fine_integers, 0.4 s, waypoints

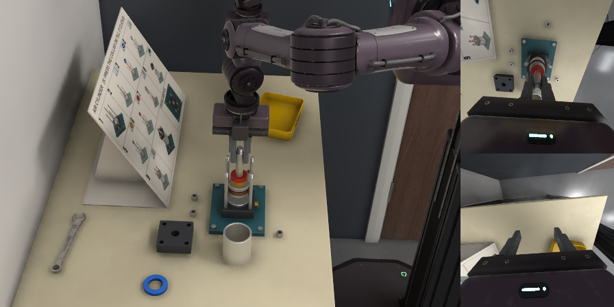R 436 -327 946, 0 0 -100, -100 0 0, 69. L 439 159 1012, 0 0 -100, -100 0 0, 15. Base. Camera 424 1305 1995, 2 -76 -65, -100 -4 2
43590,-32702,94603,-22233,22154,4,6948,43900,15935,101171,-22236,22185,-33,1509,0,0,0

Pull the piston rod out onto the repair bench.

43505,-32705,94652,-22226,22151,-8,6948,43116,14747,110537,-22603,21806,-41,11,-13,-12,-2
